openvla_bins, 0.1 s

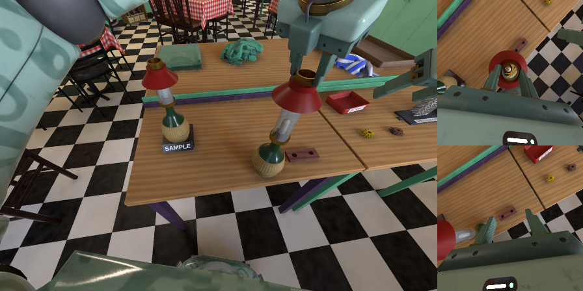R 366 -105 305, 9 6 99, 99 12 -10, 63. L 168 -139 289, 32 34 89, 63 62 -46, 39. Camera 506, 0 -61 -80

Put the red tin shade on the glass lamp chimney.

128 128 128 128 128 128 146 129 133 132 128 128 128 77
